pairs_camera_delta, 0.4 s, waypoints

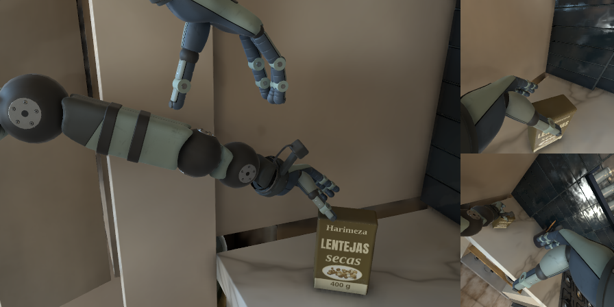R -6 -59 457, 0 93 38, 94 -13 31, 81, tips 13 -10 103, 18 89 104, 3 90 105, -11 90 102. L 174 82 771, 77 63 7, -23 38 -90, 81, tips 13 8 104, 18 -87 105, 3 -87 106, -11 -87 102. Camera 392, 0 -92 -38

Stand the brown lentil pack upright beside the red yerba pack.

R: position x=+0 y=+0 z=+0 | L: position x=+27 y=+35 z=+9 rotation rx=+0.4 ry=-0.7 rz=+0.4 thumb thumb_x=+0 thumb_y=+0 thumb_z=+1 index index_x=+0 index_y=+0 index_z=+0 middle middle_x=+0 middle_y=+0 middle_z=+0 ring ring_x=+0 ring_y=+1 ring_z=+0
